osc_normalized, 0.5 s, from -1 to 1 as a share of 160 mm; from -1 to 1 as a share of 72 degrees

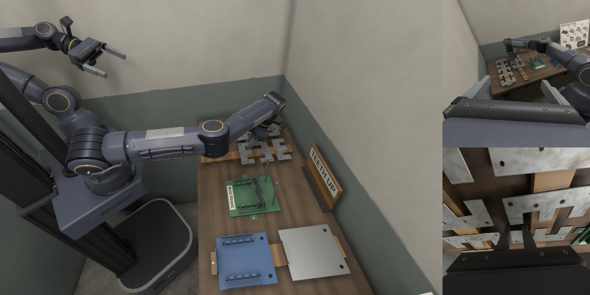R 578 -310 871, -34 25 -91, -60 -80 0, 24. L 263 61 1241, 53 -74 -43, -84 -52 -14, 110. Base. Camera 95 -754 1508, 42 57 -70, 75 -66 -8

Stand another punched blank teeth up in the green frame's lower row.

[-0.071, -0.063, 0.273, -0.077, -0.107, 0.001, 1.00, 0.001, -0.001, 0.000, 0.000, 0.000, 0.000, -1.00, 0.000, 0.000, 0.000]
